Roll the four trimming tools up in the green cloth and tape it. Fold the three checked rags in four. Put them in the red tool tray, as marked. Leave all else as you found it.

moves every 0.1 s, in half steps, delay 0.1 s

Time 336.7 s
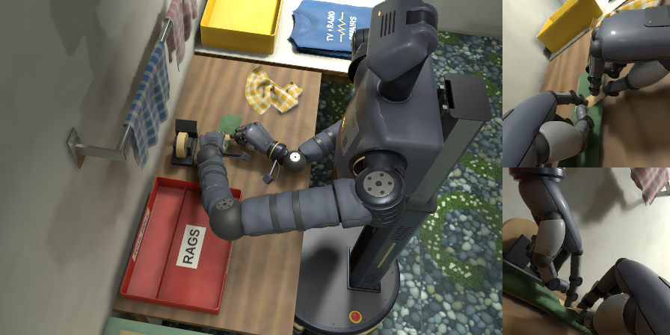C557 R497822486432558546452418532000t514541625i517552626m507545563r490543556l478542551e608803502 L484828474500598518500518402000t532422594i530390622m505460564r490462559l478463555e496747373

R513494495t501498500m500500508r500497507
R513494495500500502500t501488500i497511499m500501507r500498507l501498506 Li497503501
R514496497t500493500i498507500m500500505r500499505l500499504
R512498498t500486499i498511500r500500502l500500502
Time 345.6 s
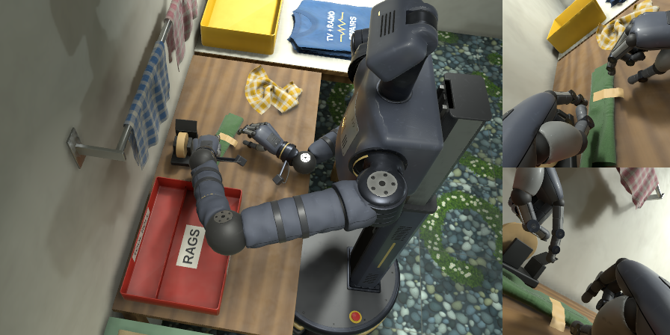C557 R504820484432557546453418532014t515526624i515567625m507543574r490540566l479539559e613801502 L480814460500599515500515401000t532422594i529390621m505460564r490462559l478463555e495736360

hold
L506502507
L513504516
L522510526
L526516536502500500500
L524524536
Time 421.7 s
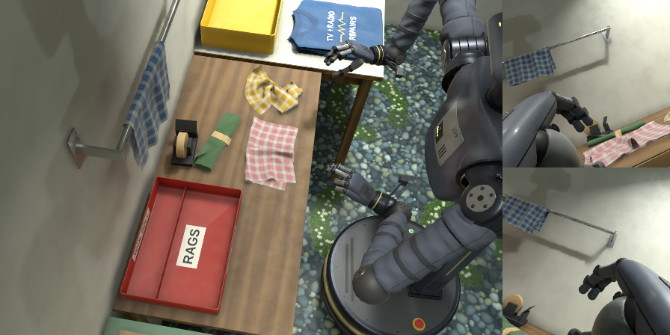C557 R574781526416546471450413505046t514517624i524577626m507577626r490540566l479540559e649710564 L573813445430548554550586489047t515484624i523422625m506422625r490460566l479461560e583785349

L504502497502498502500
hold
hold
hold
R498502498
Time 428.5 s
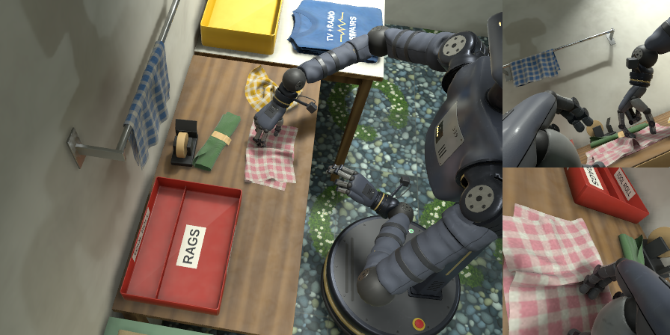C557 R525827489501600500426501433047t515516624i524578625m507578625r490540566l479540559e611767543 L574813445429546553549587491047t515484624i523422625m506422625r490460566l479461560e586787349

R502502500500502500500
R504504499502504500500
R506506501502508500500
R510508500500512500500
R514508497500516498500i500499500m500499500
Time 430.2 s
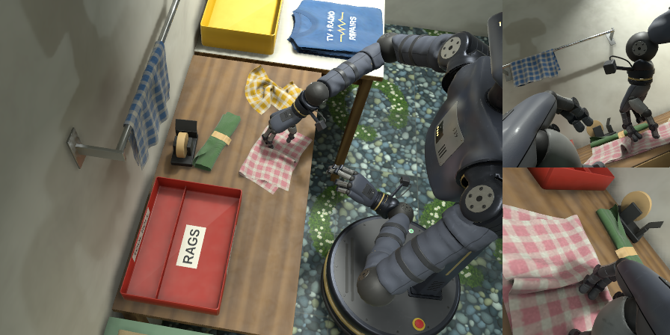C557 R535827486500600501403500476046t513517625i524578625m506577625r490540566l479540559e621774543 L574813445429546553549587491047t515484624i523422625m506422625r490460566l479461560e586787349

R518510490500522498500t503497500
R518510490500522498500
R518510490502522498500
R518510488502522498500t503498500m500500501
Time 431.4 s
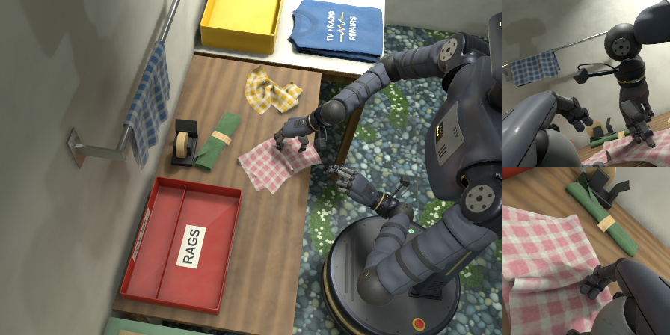C557 R543827480500600500403500524047t516515624i523577625m506578625r490540566l479540559e624786532 L574813445429546553549587491047t515484624i523422625m506422625r490460566l479461560e586787349

R516510487499524496500t499500500
R516508487499524496500t500499500
R516508487500522498500
R514508487500522498500
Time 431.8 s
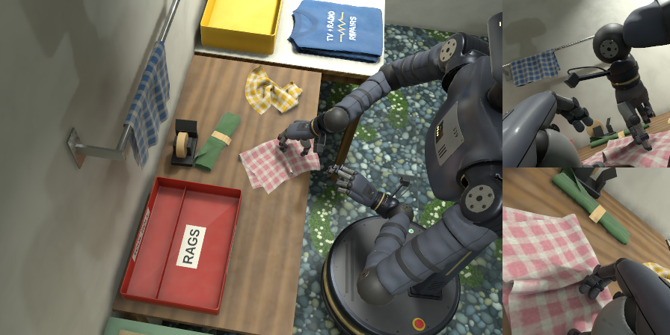C557 R546827477500600500408500539047t515516624i524577625m506578625r490540566l479540559e624790526 L574813445429546553549587491047t515484624i523422625m506422625r490460566l479461560e586787349

R513508485500522498500
R513508485500522498500m499498500
R513508485500522498500i500501500
R511508485500522498500
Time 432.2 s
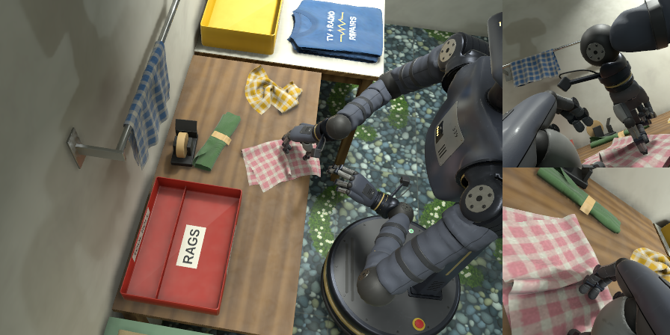C557 R548827475500600500415500553047t515516624i524577625m506578625r490540566l479540559e624793520 L574813445429546553549587491047t515484624i523422625m506422625r490460566l479461560e586787349

R512508487500520498500
R510508490500514498500i499500501
R507508493500510498500t500499501m500498501
R505508495m501498501
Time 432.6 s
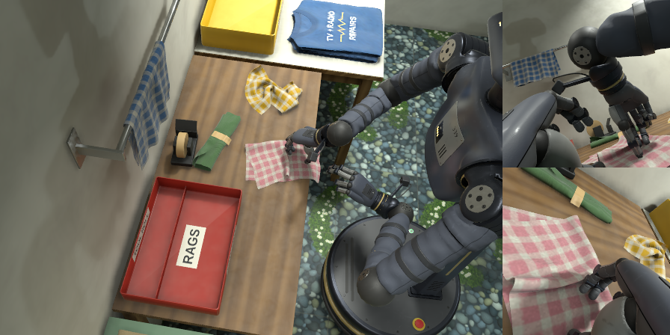C557 R550827472499600500424500565047t515516624i523579626m506578625r490540566l479540559e623796514 L574813445429546553549587491047t515484624i523422625m506422625r490460566l479461560e586787349

Ri500499500
hold
Rm500499500
hold
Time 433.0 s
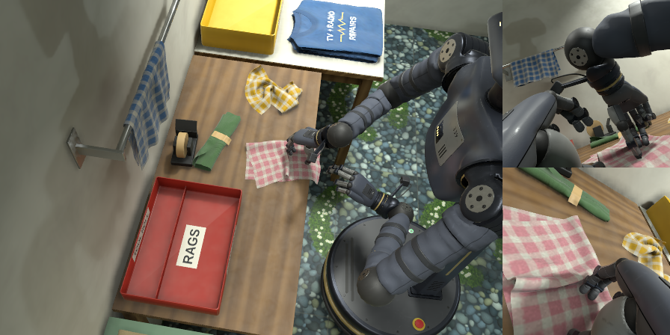C557 R550827472500600500425500566046t515517625i523578626m506577626r490540566l479540559e623796513 L574813445429546553549587491047t515484624i523422625m506422625r490460566l479461560e586787349

R504506499i500499499
R504498501500498500500t501498500 L500502502
R507482507501492506500t501497499i501501499m500501499 L505506505i500499500
R511464512500486512500 L508508509500500502500
R515460515502484518500t500499500m500502500 L510512510501498504500t500501500m500499500
R518470519503482524500 L510514510501498504500
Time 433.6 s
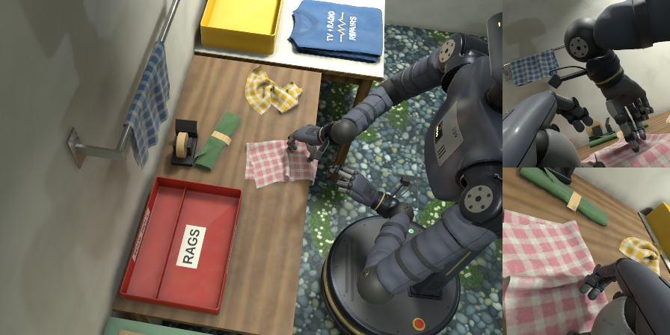C557 R551823473495600501422496562048t516514624i524578625m506577625r490540566l479540559e625795517 L575814446429545553549587491047t515484624i523422625m506422625r490460566l479461560e587788350

R524482519504482528500m500502500 L510516510i500499500m500499500
R529486521504482528500i499501501m500501500 L508516511501500504500t500501500
R531488520504484528500e555466560 L506516511m500499500
R532490518504484528500e555462558 L506516511500498502500t500501500
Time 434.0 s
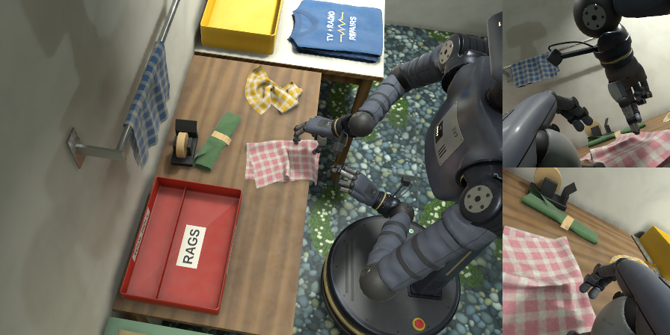C557 R556817478474597501416477549051t516514625i524579625m506579625r490540566l479540559e638789532 L577818448427543553546588492049t515485624i523421625m506421625r490460566l479461560e589791355

R534492517504484528500e556458556 L506516509498498502500t500501500i500499500m500499500e518514510
R536494517504482528500 L506516509499498504500t500501500
R536498517504482528500m500501500 L504516509501500504500t500501500i500499500m500499500
R536498515504484528500 L504516507501500504500t500501500
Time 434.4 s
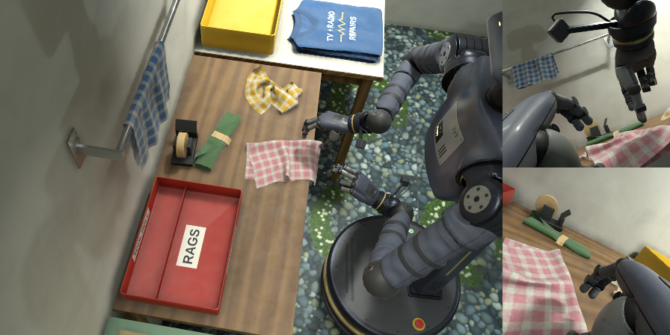C557 R563815482455589500417458538051t516514625i523580626m506580625r490540566l479540559e650780543 L578821450425541552544589493051t515486624i523420625m506420625r490460566l479461560e593793357

R533500514504484528500t499499500i500501500 L501518506t500502500i500499500m500499500
R533502512504484528500 L501518506500498502500
R533506512502482528500 L501516506501498504500i500499500m500499500
R535508511502482528500 L501516506
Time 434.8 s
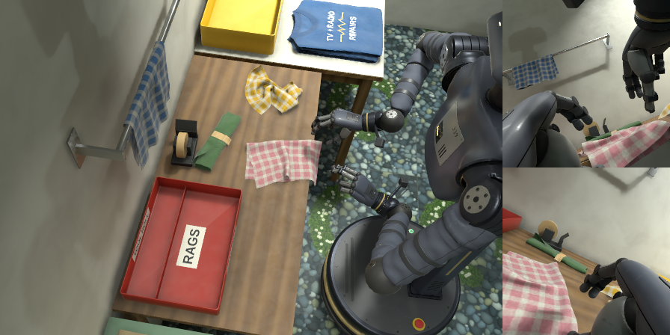C557 R569815484440580496423443528052t515513625i523580626m506580625r490540566l479540559e656773547 L578825452424540552542590493053t515488624i523419625m506419625r490460566l479461560e594795359

R537510511502482528500 L499518506500500502500i500499500m500499500e519512504
R535514511502484530500 L497518507500500502500e523514501
R535518509502484530500m500501500 L496518503500498502500t500501500i500499500e521512502
R530520506502482528500 L495516505500498502500e517508505
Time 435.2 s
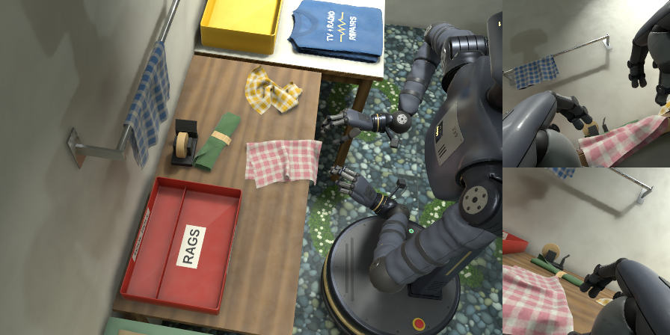C557 R576817486426566488433428518052t515513625i523580626m506580625r490540566l479540559e661767551 L578828453423538551540591494055t515488624i523419625m506418625r490460566l479461560e598797360

R524522505500482529500t500499500i500501500 L493518506501500504500i500499500m500499500e516506507
R517526505500484529500 L491518504499500504500
R511536502501486526500t500498500i500502500m500501500 L490518502
R502550498503492524500 L490516502500498502500
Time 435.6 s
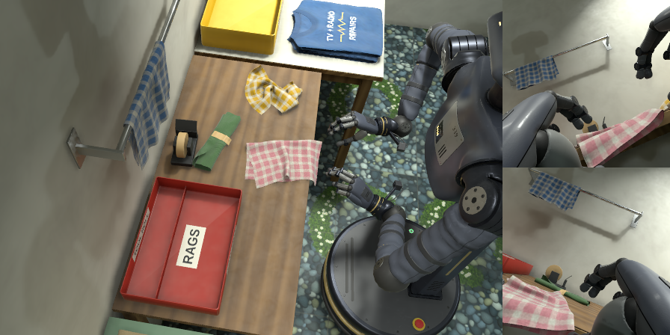C557 R581822487415547478450414509054t515512625i523581626m507581625r490540566l479540559e662770549 L576832454422535551538592494056t515489624i523418625m506417625r490460566l479461560e601799362

R497552495504498520500m500502500 L495512503
R495540495503500514500m500501500 L496508503
R495522497
R498510498500500502500
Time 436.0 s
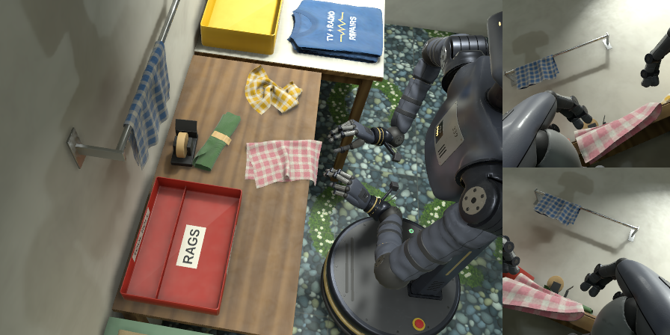C557 R580831486410536476462408506056t515511625i523582626m507583625r490540566l479540559e660779542 L575835454421535550537593495056t515489624i523418625m506417625r490460566l479461560e602799364

hold
hold
hold
R494498499t500497500i500503500m500503500 L496500501t500503500i500497500m500497500
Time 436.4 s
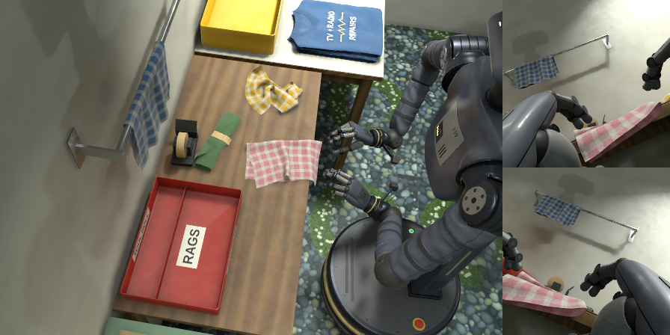C557 R580832486410536476462408506056t515511625i523582626m507583625r490540566l479540559e660779542 L575835454421535550537593495056t515489624i523418625m506417625r490460566l479461560e602799364

R489498498t500495500i500505500m500504500 L490500502t500504500i500496500m500496500
R487498497t500495500i500505500m500505500 L489500504t500505500i500495500m500495500
R489500496t500496500i500504500m500504500 L491500504m500497500
R489500498t500496500i500504500m500504500 L491500504t500505500i500496500m500496500
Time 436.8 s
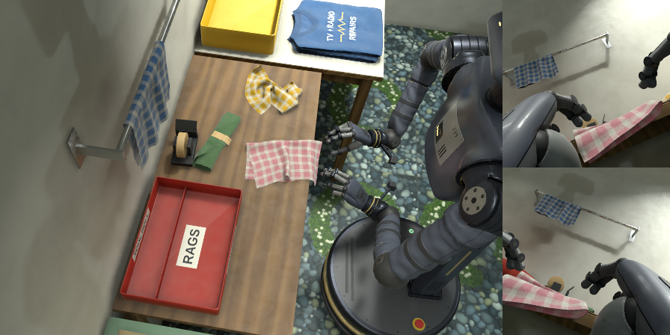C557 R578831486410536477462408506066t515507625i523587626m507587625r490540566l479540559e659779541 L573835455421535550537593494065t515493624i524413625m507413625r490460566l479461560e601799364

R487500499500500502500t500495500i500505500m500505500 L491498504
R487498497t500495500 L491498506498502500500t500505500i500495500m500495500
R487498497 L491500504
hold
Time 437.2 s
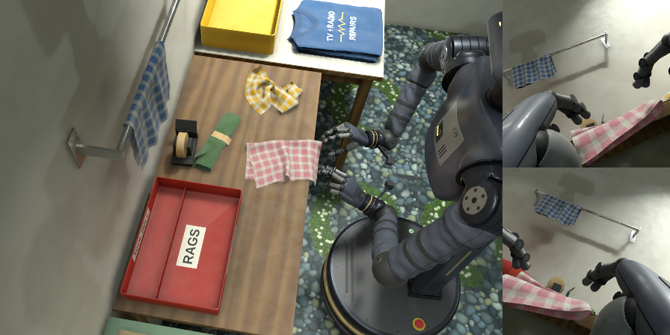C557 R575831485409535477463407506077t514501625i523593626m507593625r490540566l479540559e658781541 L571835456421535551537593493076t515499624i524407625m507407625r490460566l479461560e600798365

L498500500
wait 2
R498500500 L498500500
R494500499 L494500501
R490500500 L490500502
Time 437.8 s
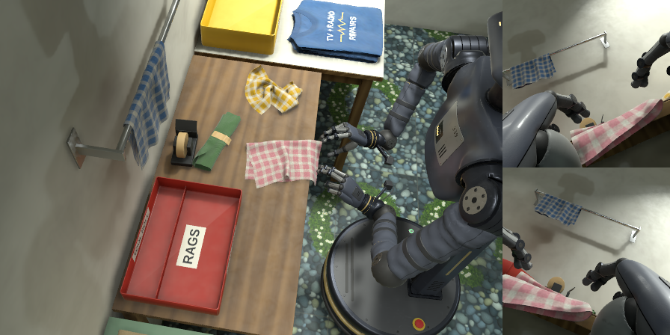C557 R575831485409535477463407506078t514500625i523593626m507593625r490540566l479540559e658781541 L571835456421535551537593493077t515499624i524407625m507407625r490460566l479461560e600798365

R488500500 L488498502
R487500499 L488498502
R487500499 L488498502
R487500499 L488500502
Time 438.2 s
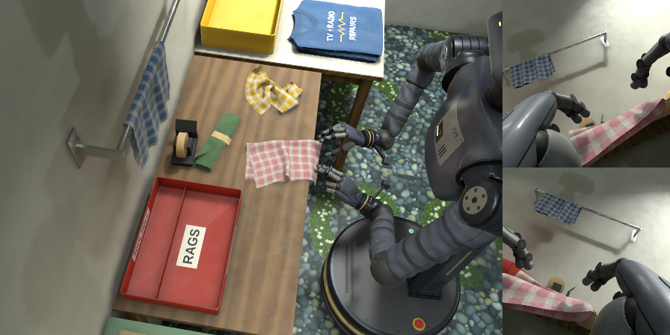C557 R573831485409535477463407506078t514500625i523593626m507593625r490540566l479540559e657781540 L569834457421535551537593493077t515499624i524407625m507407625r490460566l479461560e599798365

R488498500 L488500502
R490498500 L488500502
R490500500 L490500502
R487500499 L490500502
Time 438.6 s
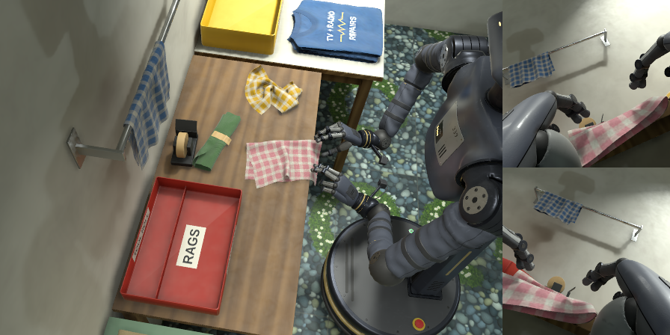C557 R570831485409535477463407506078t514500625i523593626m507593625r490540566l479540559e656782540 L566834457421535551537593493077t515499624i524407625m507407625r490460566l479461560e598797366

R487500499 L488498502
R488500500 L488498502
R490500500 L488500502
R490500500 L490500502
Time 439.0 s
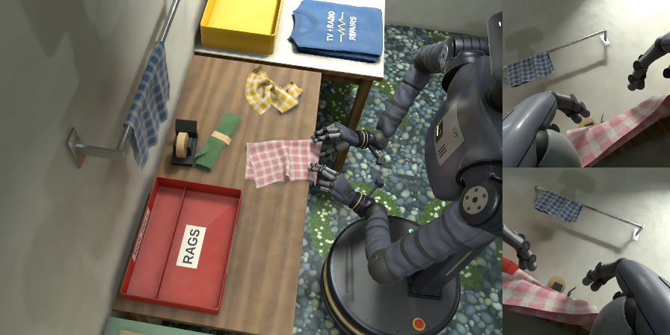C557 R567831485409535477463407506078t514500625i523593626m507593625r490540566l479540559e655782540 L564834458421535551537593493077t515499624i524407625m507407625r490460566l479461560e597797366

R488500500 L488498502
R488500500 L488498502
R487500499 L488500502
R489498498 L490500502
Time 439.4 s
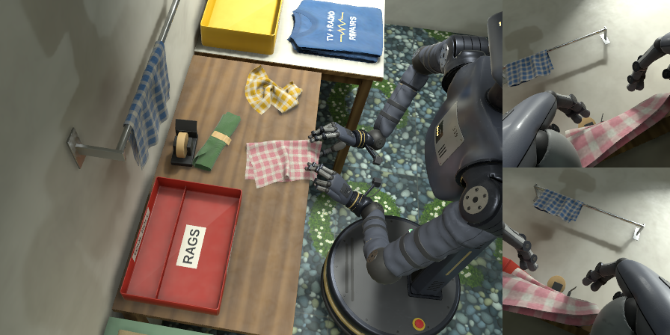C557 R565831485409535477463407506078t514500625i523593626m507593625r490540566l479540559e653783539 L561834458421535551537593493077t515499624i524407625m507407625r490460566l479461560e596797367

R492498500 L492498502
hold
hold
hold
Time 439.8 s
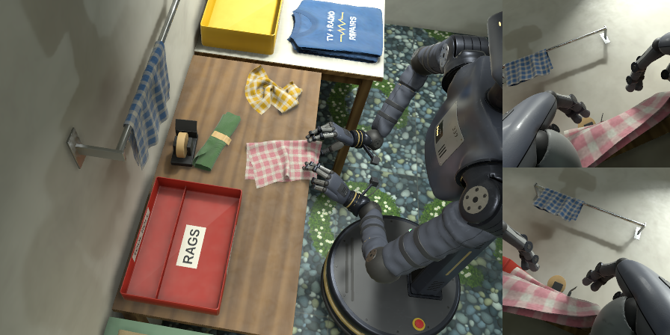C557 R563831485409535477463407506078t514500625i523593626m507593625r490540566l479540559e653783539 L560834459421535551537593493077t515499624i524407625m507407625r490460566l479461560e596796367

Ri500501500m500499500 L498500498t500499500i500501500m500501500
R498500498t501505500i500499500m500497500r500501498l500500499 L496500499502498502500
Rt501499500i500501500m500499500r500501500l500499500 L496498499t501494500i500503500m500503500r500500499l500500499
Rt500503500i500498500m500498500r500500499 L496498501t500498500i500502500m500502500r500499500l500499500
R498498500t500501500m499500500r500500501 Ll500500501e492496502
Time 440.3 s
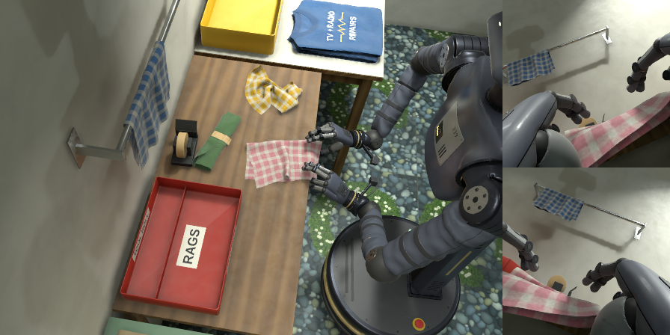C557 R563831485409535477463407506076t515501625i523593626m507591625r490541566l478539559e652783539 L559834459421534550536593495071t515495624i524409625m507409625r490460566l479461559e596796367

Ri500501500m500498500 Lt500502500l500500501
Rt500506500i500498500m500496500r500500498l501501499
Rt500500499i500500499m500499500r500499500l501500500 Lr500501500
R502500500t500500499i500499500m500499500r500500501l500500501 Lt500499500i500501500
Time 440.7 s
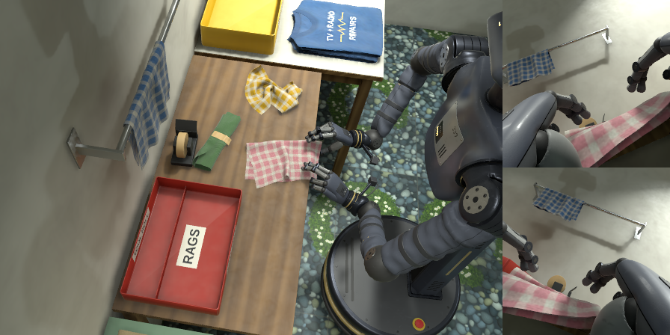C557 R563831485409535477463407506069t515506625i523591626m506588625r490540565l479539559e652783539 L558834459421534550536593495073t515497624i524409625m507409625r490459566l479461560e595796368

Rt500501500m500499500r500500501l500500501 L502498500t500494500i500503500m500502500r500500499l500500499
R502500500t500507501i500497501m500495500r500501499l500501499 L502496500t500496500i500504500m500503500
Rt500503500i500496500m500498500r499500500l501500500 L502496500t500497500i500502500m500502500
R502498500t500503500m500497500r500500501l500500501 L502496500t500493500i500505500m500505500r500500498l501500498
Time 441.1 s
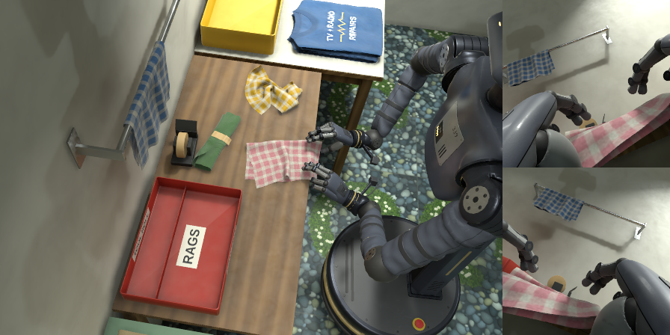C557 R563831485409535477463407506064t515509625i523590626m506585625r490541565l479539559e652783539 L559833459421534550537593495066t515493624i523413625m507411625r490460566l478461559e595796367

Ri500498499r500500501l500500501 Lt500499500i500501500m500501500r500500501l501500500
R502500500t500504500i500497500m500496500 L502496500t500496500i500503500m500502500r500500501
R502500500i500495500 L502496500i500504500m500503500
R504498499t500504500i500495500m500495500 L504496499t500496500i500505500m500505500
